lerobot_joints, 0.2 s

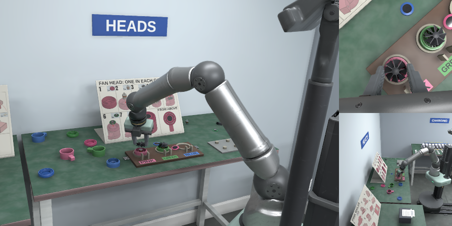R joints -25 33 -29 94 -8 47 70, 621 -38 69, 18 -36 -92, -89 -45 0, 39. Torso joints 381. Base. Camera -229 933 644, 56 -76 -32, -79 -61 6
{"j1.pos": -25.3, "j2.pos": 32.8, "j3.pos": -29.0, "j4.pos": 93.6, "j5.pos": -8.2, "j6.pos": 47.1, "j7.pos": 69.9, "grip.pos": 36, "t1.pos": 380.7, "forward.pos": 0.0, "left.pos": 0.0, "turn_left.pos": 0.0}

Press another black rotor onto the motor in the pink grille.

{"j1.pos": -24.3, "j2.pos": 33.0, "j3.pos": -28.2, "j4.pos": 93.5, "j5.pos": -7.3, "j6.pos": 47.2, "j7.pos": 68.8, "grip.pos": 27, "t1.pos": 380.7, "forward.pos": -0.1, "left.pos": 0.1, "turn_left.pos": 0.0}
